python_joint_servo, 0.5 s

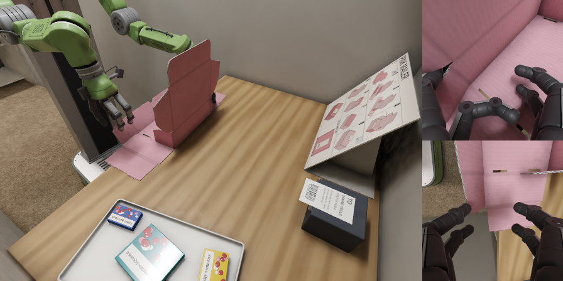R joints -6 -17 74 45 40 -112 33, 539 -137 899, 18 7 -98, 97 17 19, 60, tips 19 -38 147, 18 38 147, -18 38 147, -18 -38 147. L joints 10 -17 45 59 58 -61 36, 605 159 838, 67 -41 -62, -62 -76 -17, 86, tips 18 37 140, 18 -65 146, -18 22 98, -18 46 147. Torso joints 750. Base. Camera 1096 -363 1318, -46 57 -68, 76 64 3
right.servo_j([-0.103, -0.289, 1.284, 0.794, 0.694, -1.959, 0.576])
right.gripper.move(0.060)
right.move_thumb(0.019, -0.038, 0.147)
right.move_index(0.018, 0.038, 0.147)
right.move_middle(-0.018, 0.038, 0.147)
right.move_ring(-0.018, -0.038, 0.147)
left.servo_j([0.181, -0.300, 0.786, 1.033, 1.015, -1.059, 0.631])
left.gripper.move(0.086)
left.move_thumb(0.018, 0.037, 0.140)
left.move_index(0.018, -0.065, 0.146)
left.move_middle(-0.018, 0.022, 0.098)
left.move_ring(-0.018, 0.046, 0.147)
torso.move(0.750)
base.move(0.000, 0.000, 0.000)

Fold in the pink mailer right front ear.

right.servo_j([-0.129, -0.143, 1.145, 0.697, 0.596, -1.862, 0.544])
right.move_index(0.018, 0.039, 0.147)
right.move_ring(-0.018, -0.039, 0.146)
left.servo_j([0.171, -0.295, 0.755, 1.022, 0.985, -1.013, 0.586])
left.gripper.move(0.083)
left.move_thumb(0.018, 0.038, 0.140)
left.move_index(0.018, -0.061, 0.147)
left.move_ring(-0.018, 0.046, 0.149)
torso.move(0.749)
